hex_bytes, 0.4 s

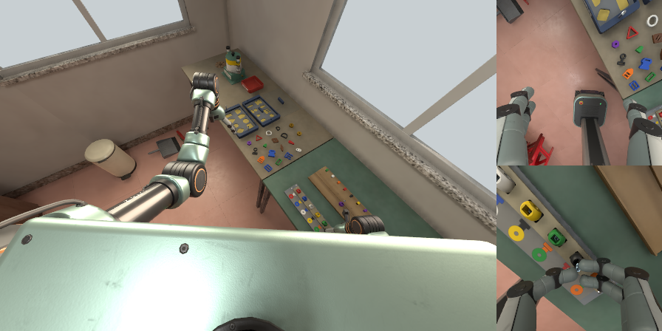R 391 813 78, 0 100 0, 99 0 -10, 1, tips 0 -10 129, 12 8 130, -12 8 130. L -138 591 489, 0 100 0, 100 0 -5, 126, tips 0 75 145, 12 -74 147, -12 -74 147. Base. Camera 853, 0 88 47, 100 0 0

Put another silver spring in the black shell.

7FF7FD864800800800FEF800800800800800800800800800800800800800800800000800800800800800800800800800800800800
